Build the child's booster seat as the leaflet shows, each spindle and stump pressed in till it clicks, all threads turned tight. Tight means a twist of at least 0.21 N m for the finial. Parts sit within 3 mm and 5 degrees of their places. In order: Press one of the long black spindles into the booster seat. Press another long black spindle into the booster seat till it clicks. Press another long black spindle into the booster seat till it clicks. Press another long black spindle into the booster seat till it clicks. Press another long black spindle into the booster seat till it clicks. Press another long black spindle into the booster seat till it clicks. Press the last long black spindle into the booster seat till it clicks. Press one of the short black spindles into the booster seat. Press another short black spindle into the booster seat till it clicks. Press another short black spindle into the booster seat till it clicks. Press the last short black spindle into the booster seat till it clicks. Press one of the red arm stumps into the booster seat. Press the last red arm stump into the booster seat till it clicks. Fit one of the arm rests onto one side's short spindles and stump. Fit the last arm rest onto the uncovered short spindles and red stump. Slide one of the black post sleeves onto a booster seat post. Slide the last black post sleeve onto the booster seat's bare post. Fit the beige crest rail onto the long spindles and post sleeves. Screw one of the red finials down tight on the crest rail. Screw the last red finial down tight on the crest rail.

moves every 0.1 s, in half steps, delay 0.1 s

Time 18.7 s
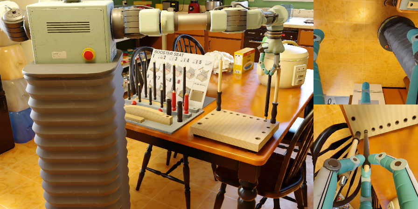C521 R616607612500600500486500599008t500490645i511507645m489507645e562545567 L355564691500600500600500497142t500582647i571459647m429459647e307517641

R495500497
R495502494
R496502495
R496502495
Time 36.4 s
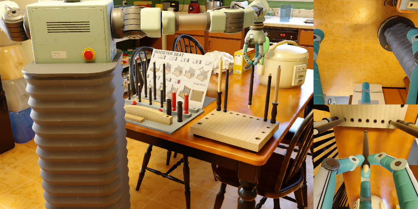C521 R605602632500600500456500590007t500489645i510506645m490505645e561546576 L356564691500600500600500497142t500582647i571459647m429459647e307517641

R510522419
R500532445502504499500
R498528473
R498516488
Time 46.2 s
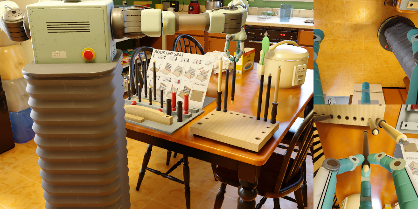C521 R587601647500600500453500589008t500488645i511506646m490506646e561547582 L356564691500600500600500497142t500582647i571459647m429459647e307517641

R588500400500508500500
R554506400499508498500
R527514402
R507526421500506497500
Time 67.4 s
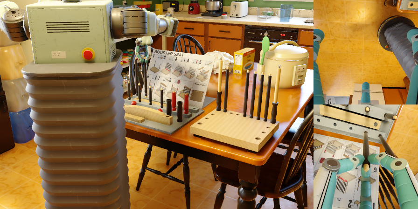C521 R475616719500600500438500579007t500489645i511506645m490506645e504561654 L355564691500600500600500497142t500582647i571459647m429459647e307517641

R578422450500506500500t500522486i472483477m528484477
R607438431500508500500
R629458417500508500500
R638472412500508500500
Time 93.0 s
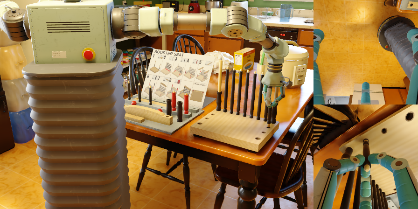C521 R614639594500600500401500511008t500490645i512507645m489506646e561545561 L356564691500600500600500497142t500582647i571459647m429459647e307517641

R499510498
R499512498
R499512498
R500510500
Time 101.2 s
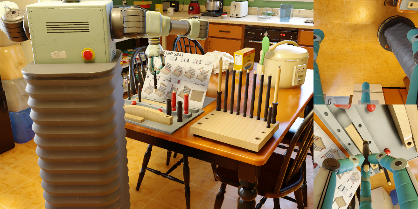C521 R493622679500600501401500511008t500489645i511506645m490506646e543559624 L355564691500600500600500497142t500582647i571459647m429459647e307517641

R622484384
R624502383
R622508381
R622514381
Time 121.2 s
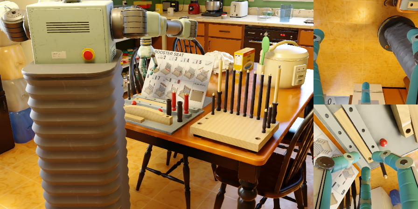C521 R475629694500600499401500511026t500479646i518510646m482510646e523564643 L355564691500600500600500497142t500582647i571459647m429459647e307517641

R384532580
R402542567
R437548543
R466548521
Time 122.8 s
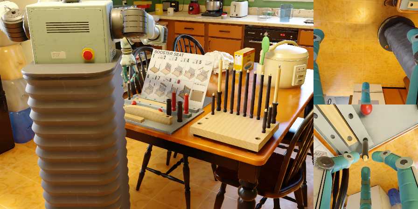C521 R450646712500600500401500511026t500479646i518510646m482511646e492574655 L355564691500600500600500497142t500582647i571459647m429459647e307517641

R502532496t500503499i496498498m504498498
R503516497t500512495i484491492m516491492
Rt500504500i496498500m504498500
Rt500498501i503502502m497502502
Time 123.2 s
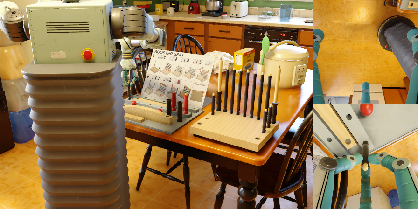C521 R450650712500600500401500511010t500486645i511506644m489506644e491576655 L355564691500600500600500497142t500582647i571459647m429459647e307517641

Rt500508496i490494494m510494494
R500488497t500519488i476486481m524486481
R500464497t500525483i470482473m530482473
R508430491i471483475m528483475
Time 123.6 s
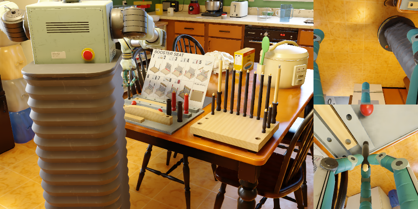C521 R450649712500600500401500511008t500487644i510506644m490506644e491575655 L355564691500600500600500497142t500582647i571459647m429459647e307518641

R520400480t500523485i472484476m528484476
R543388461
R569396436i472483476
R594418413
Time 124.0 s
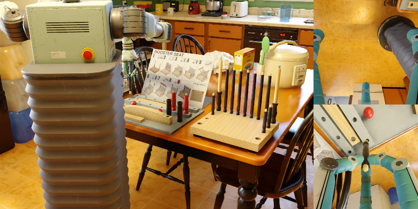C521 R455633707500600501401500511008t500488644i510506644m491506643e503566654 L355564691500600500600500497142t500582647i571459647m429459647e307517641

R611442399
R620462391
R623478388
R623488388
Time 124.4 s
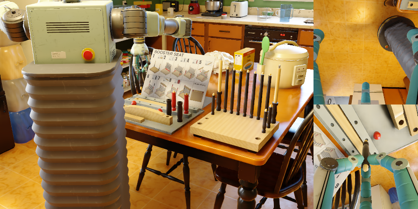C521 R474625690500600501401500511008t500488644i510506644m491506643e526562642 L355564691500600500600500497142t500582647i571459647m429459647e307518641

R622494387
R622496387
R622496387
R620496388
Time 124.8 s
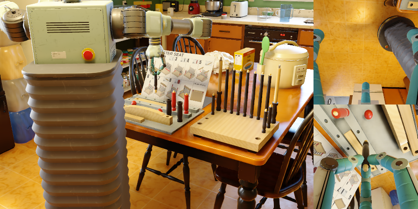C521 R492624675500600501401500511008t500488644i510506644m491506643e540561628 L355564691500600500600500497142t500582647i571459647m429459647e307518641

R622496390
R620498388
R622496390
R619498389
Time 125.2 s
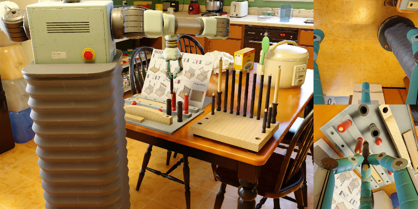C521 R512624657500600501401500511008t500488644i510506644m491506643e554557605 L355564691500600500600500497142t500582647i571459647m429459647e307518641

R619500389
R619506389
R619514389
R611526396m527484477
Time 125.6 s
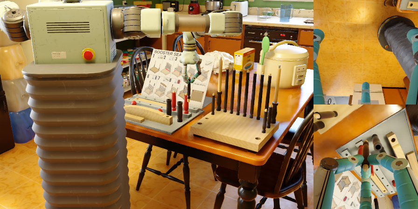C521 R532625639500600500401500511008t500488644i510506644m491506643e561550579 L356564691500600500600500497142t500582647i571459647m429459647e307518641

R599544406
R576554428
R548558454
R522546476
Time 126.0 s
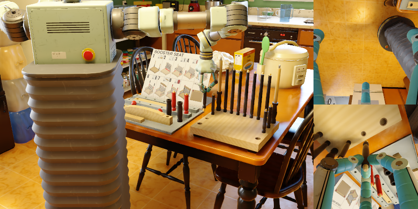C521 R548633624500600500401500511008t500488644i510506644m491506643e561543562 L356564691500600500600500497142t500582647i571459647m429459647e307518641

hold
hold
hold
hold
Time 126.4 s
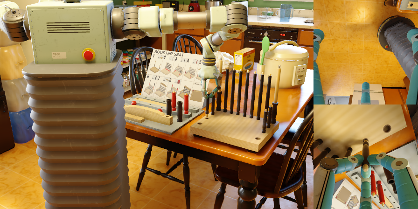C521 R550638623500600500401500511008t500488644i510506644m491506643e561543562 L356564691500600500600500497142t500582647i571459647m429459647e307518641

hold
R499498498
R499500498
R499502498
R500504497
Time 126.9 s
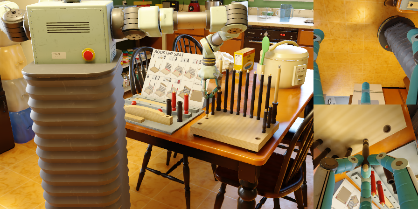C521 R550638622500600500401500511008t500488644i510506644m491506643e561543562 L356564691500600500600500497142t500582647i571459647m429459647e307518641

R500506497
R499508498
R499510498
R497510497
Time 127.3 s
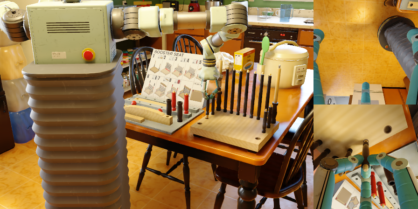C521 R550639622500600500401500511008t500488644i510506644m491506643e561543563 L356564691500600500600500497142t500582647i571459647m429459647e307518641

R497512497
R496512498
R496512501
R496510501
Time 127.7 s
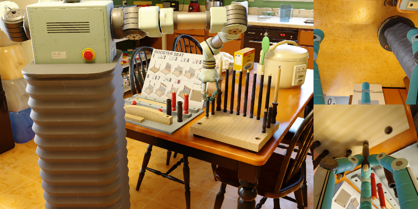C521 R550641622500600500401500511008t500488644i510506644m491506643e561544564 L356564691500600500600500497142t500582647i571459647m429459647e307518641

R497510500
R497512500
R499512498
R499512498
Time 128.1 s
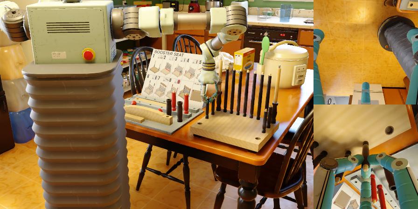C521 R550644623500600500401500511008t500488644i510506643m491506643e561545565 L356564691500600500600500497142t500582647i571459647m429459647e307518641

R497516497
hold
Rm526483478
Rm528484476
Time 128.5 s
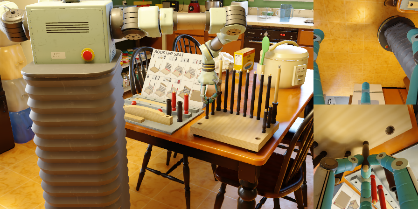C521 R549644623501600500401501511007t500488644i510506643m491506643e562545566 L355564691500600500600500497142t500582647i571459647m429459647e307518641

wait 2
R499504496t500518490i477487484m522487484
R499496496t500506497i492495496m508495496
R500494497t500499500i501500500m499500500
R499490498t500499500
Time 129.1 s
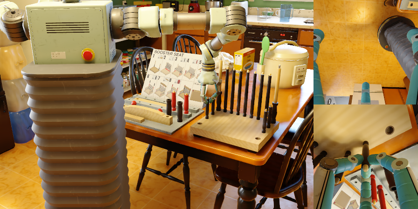C521 R549644623500600500401500511009t500487644i511506644m490506644e561545566 L355564691500600500600500497142t500582647i571459647m429459647e307518641

R499472498m500500499
R497450500e500492482
R489436512e500496487
R476436528t500497499i501501499m498502500
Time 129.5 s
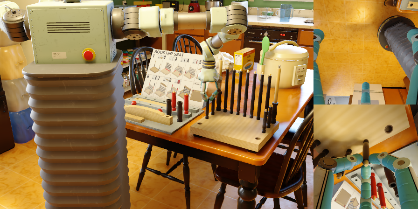C521 R550640623500600500401500511012t500486644i512507644m489507643e561544564 L356564691500600500600500497142t500582647i571459647m429459647e307518641

R455454561t500492501i507504501m492505502
R438472591t500491502i508505503m491505503
R424490614t500493502i507504502m492504502
R420502620i505503502m495502502
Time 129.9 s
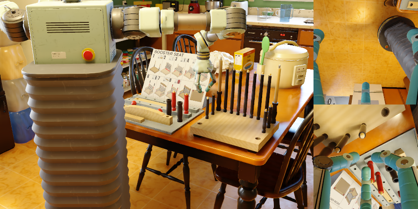C521 R543633633500600500401500511027t500478645i518510645m482511645e562546568 L355564691500600500600500497142t500582647i571459647m429459647e307518641

R422516615t500498501
R427526603
R447536574
R467540541
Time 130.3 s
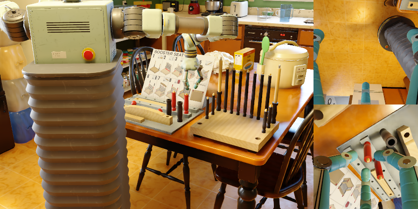C521 R530636652500600500401500511034t500475646i522512646m479512647e559555589 L356564692500600500600500497142t500582647i571459647m429459647e307518641

R486530514
R494516502
hold
hold
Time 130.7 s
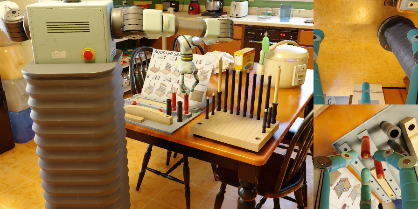C521 R528641656500600500401500511034t500475647i522512646m479512647e557559596 L355564691500600500600500497142t500582647i571459647m429459647e307517641

hold
R497514500
R497530500
R499544498e493514516
R499546498t500504500i497498500m504498500
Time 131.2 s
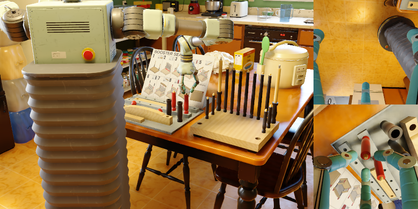C521 R528643656500600500401500511034t500475647i522512646m479512647e557560596 L355564691500600500600500497142t500582647i571459647m429459647e307517641

R500536497t500511500i490495500m509495500
R497524497t500507497i490495496m510494496
Rt500502500i498499500m503499500
Rt500504499i496497498m505497498
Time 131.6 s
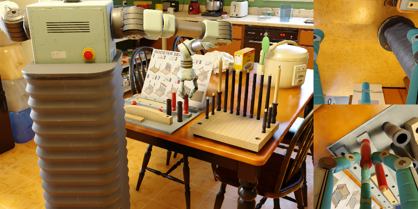C521 R528650656500600500401500511019t500483646i515509646m485509646e556562598 L356564691500600500600500497142t500582647i571459647m429459647e307517641

Rt500516494i483490491m518490491
R499494498t500526486i470483479m529483478
R499474498t500528482i467481473m533481472
R499448496t500526483i469481475m531482474
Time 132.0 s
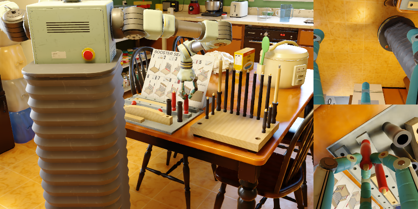C521 R528650656500600500401500511016t500484646i514509645m487508646e556562598 L355564691500600500600500497142t500582647i571459647m429459647e307517641

R503420479t500525485i470481477m529482477
R508408451t500524485i471482477
R518416409
R524436373i471482478m528483478
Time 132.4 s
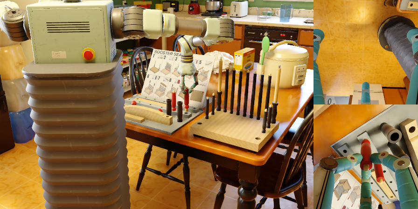C521 R528640654500600500401500511015t500485645i514509645m487508645e558557594 L356564691500600500600500497142t500582647i571459647m429459647e307517641

R534462348t500523486
R545480342
R565490348
R584494358e486438360
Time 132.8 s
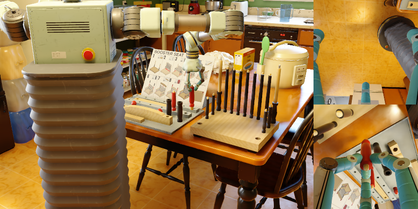C521 R534632632500600501401500511015t500485645i514509645m487508645e562548572 L355564691500600500600500497142t500582647i571459647m429459647e307517641

R603496371e478442372
R614496378e472450383
R621496383e469454398
R622496381e468460412
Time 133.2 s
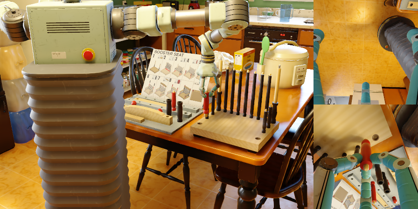C521 R549632610500600500401500511015t500485645i514509645m487508645e559537549 L355564691500600500600500497142t500582647i571459647m429459647e307518641

R624496383e469468426
R622496384i472481478e473478439
R623498386
R622502387
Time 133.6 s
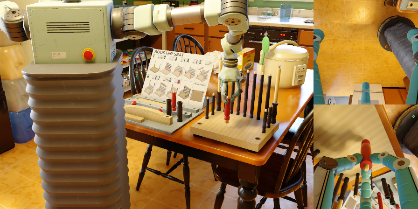C521 R570632591500600500401500511015t500485645i514509645m487508645e553531536 L356564691500600500600500497142t500582647i571459647m429459647e307518641

R613508395
R598514405
R570522431
R544526455
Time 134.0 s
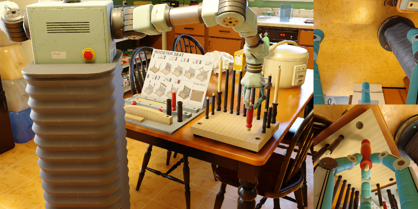C521 R591634572500600500401499512015t500485646i514509645m487508645e551533531 L356564691500600500600500497142t500582647i571459647m429459647e307518641

R520520480
hold
hold
hold
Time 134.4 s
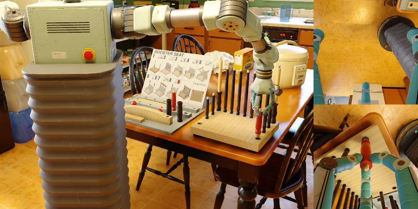C521 R595637568500600500401500511015t500485646i514509645m487508645e552535531 L356564691500600500600500497142t500582647i571459647m429459647e307518641

R497496497
hold
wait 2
R499500496e500510497
R499502496
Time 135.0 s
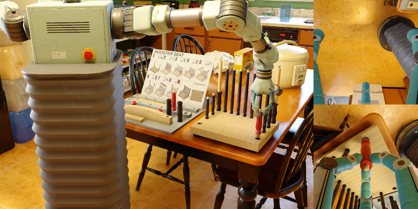C521 R595637568500600500401500511015t500485646i514509645m487508645e552535531 L356564691500600500600500497142t500582647i571459647m429459647e307518641

R499504496
R499506496
R499508498
R499510498
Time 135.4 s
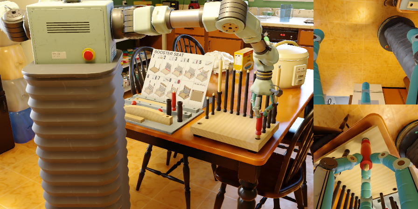C521 R595638567500600500401500511015t500485646i514509645m487508645e552536531 L356564691500600500600500497142t500582647i571459647m429459647e307518641

R498512501
R498512501
R498512501
R497512500
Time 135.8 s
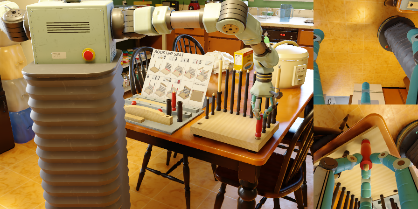C521 R595641568500600500401500511015t500485646i514509645m487508645e553538532 L356564691500600500600500497142t500582647i571459647m429459647e307518641

R499512498
R499512498
R499512498
R499510498
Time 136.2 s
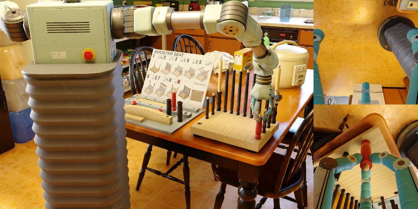C521 R595643568500600500401500511015t500485646i514509645m487508645e553539533 L356564691500600500600500497142t500582647i571459647m429459647e307518641

R499514498t500524485i472480478m527482479
R499516498
R499516498
Rt501525484i471480477m528482478
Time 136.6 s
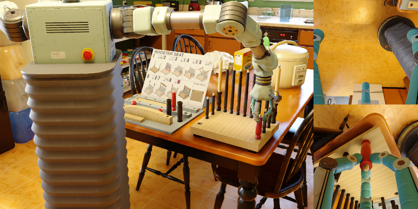C521 R595644568501600500401501511015t500485645i514508645m487508645e553540533 L355564691500600500600500497142t500582647i571459647m429459647e307518641

Ri469482476m531482475
Rt500526484i468482475
Rt500527483i468481474m532481473
Rt500521488i474485482m525485481
R499504498t500507496i490494495m510494495
R499496498t500499500i501500500m499500500
R499494498t500498500i501501500m499501500
R500490497t500498500i502502500m498502500
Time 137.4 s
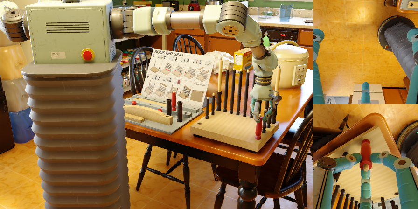C521 R595644568500600500401500511018t500483645i515509645m486508645e553539533 L355564691500600500600500497142t500582647i571459647m429459647e307518641

R499470498t500497500i502501500m498502500
R496444498i502501500m498501500
R485420510
R469410529t500498500i502501500m496502500e485454482
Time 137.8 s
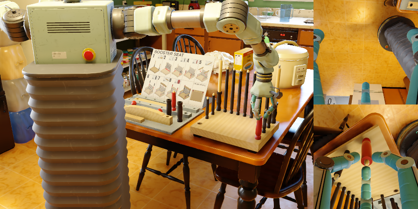C521 R595639568500600500401500511024t500480645i518511645m484510645e553537532 L356564691500600500600500497142t500582647i571459647m429459647e307518641

R443420563t500497501i503501501m496502501
R420438594t500496501i503501501m496502501
R401462618m497501501
R391480628
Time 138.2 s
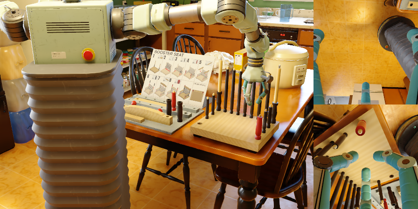C521 R586627579501600500401501511031t500476646i520512646m480512646e551529530 L355564691500600500600500497142t500582647i571459647m429459647e307518641

R387494632t500499500i501501500e529514562
R387500632e533530574
R385504631e536540583
R385504631e536548595
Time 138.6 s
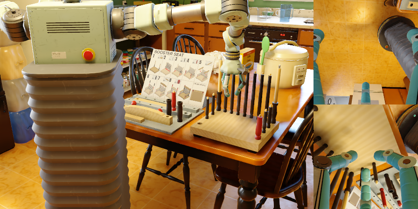C521 R568626601500600500401500511034t500475646i521513646m479512646e555530540 L356564691500600500600500497142t500582647i571459647m429459647e307518641

R385506631
R387506632
R387506632
R388506631
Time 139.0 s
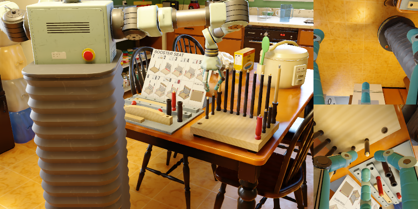C521 R550627623500600500401500511034t500475646i522513646m479512647e560538556 L356564691500600500600500497142t500582647i571459647m429459647e307518641

R385508631
R387510629
R387514629e472578659
R388520628e459568660
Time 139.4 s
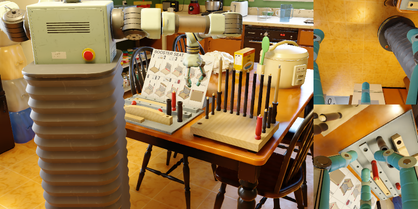C521 R529629647500600500401500511034t500475646i522513646m479512647e560554586 L356564691500600500600500497142t500582647i571459647m429459647e307518641

R398532618
R412542600
R439550567
R464550538
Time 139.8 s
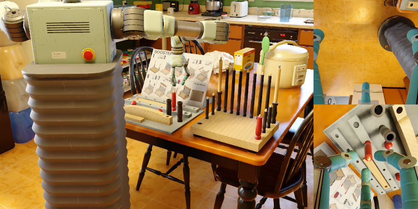C521 R514636666500600500401500511034t500475646i522513646m479512647e552564607 L355564692500600500600500497142t500582647i571459647m429459647e307518641

R486536512
R496518501
hold
hold
